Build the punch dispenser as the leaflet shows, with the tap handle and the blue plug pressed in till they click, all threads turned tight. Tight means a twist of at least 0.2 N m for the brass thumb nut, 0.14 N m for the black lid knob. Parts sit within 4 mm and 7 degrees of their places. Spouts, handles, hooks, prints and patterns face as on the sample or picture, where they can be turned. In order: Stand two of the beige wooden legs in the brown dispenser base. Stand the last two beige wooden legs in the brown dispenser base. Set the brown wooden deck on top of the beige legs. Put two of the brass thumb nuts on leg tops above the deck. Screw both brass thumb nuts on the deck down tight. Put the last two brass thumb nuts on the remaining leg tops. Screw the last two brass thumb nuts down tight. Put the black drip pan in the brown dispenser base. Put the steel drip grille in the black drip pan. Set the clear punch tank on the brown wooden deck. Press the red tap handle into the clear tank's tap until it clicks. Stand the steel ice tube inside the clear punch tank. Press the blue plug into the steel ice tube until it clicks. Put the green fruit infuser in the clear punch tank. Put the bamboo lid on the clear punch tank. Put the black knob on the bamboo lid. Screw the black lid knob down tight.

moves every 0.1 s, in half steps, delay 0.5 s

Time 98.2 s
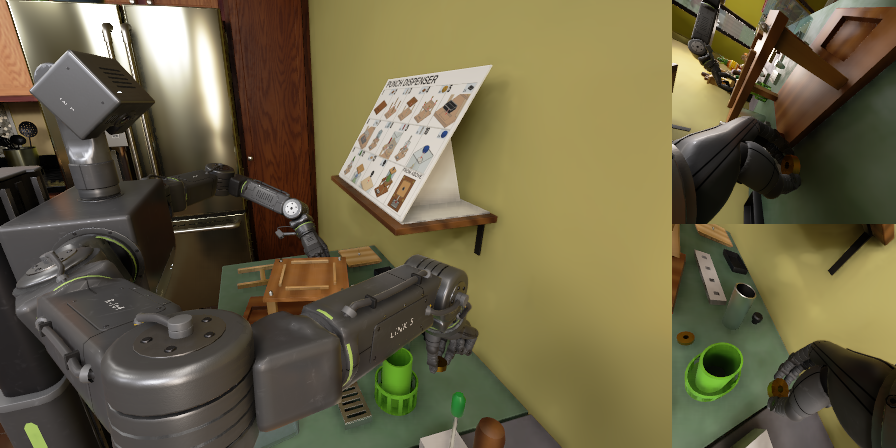C520 R541600358493600494568509573019t512522604i520554605m505554606r492535547l482535543e473545294 L485619471532595503471507595019t513479604i520447605m505449605r492464547l482465543e400558518

R498490500e502488502 L498490500e504486499
R498480500e502480502 L498480500e504478499
R498468500e502468502 L498470500e504470499
R496458499e502460502 L498458500e504460499
R498448500e502452502 L498448500e502452500
R498438500e502446502 L498438500e502448500
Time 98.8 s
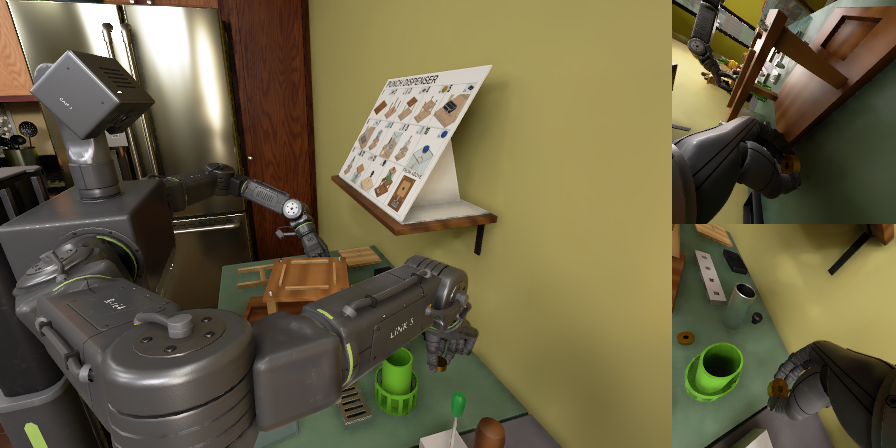C520 R541599358493600494568509573019t512522604i520554605m505554606r492535547l482535543e473545294 L485619471532595503471507595019t513479604i520447605m505449605r492464547l482465543e400558518

R498434500e502444502 L498434500e500444500
R498434500e502442502 L498436500e502444500
R498440500e502444502 L498440500e502444498
R498440500e502444502 L498440500e502444498
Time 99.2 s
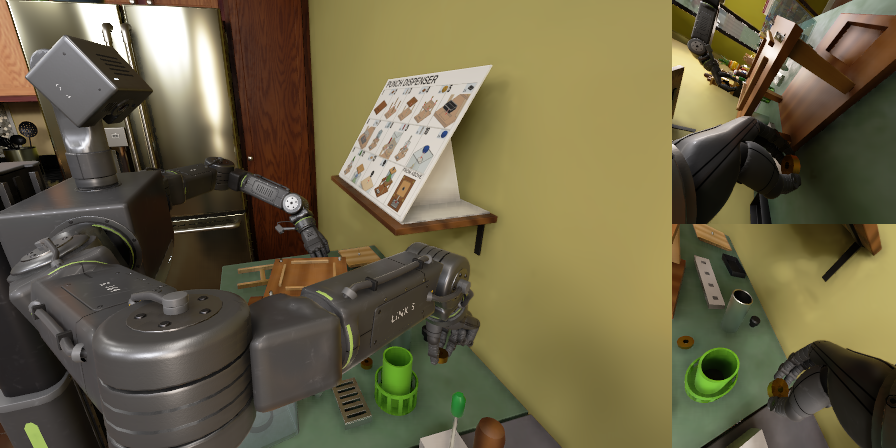C520 R541594358493600494568509573019t512522604i520554605m505554606r492535547l482535543e473540294 L485614471533595503471507595019t513479604i520447605m505449605r492464547l482465543e400553518

R498442500e502442502 L498442500e502442498
R496440499e502442502 L498442500e502442498
R496440499e502442502 L496442499e502442498
R496440499e502442502 L496440499e502442498
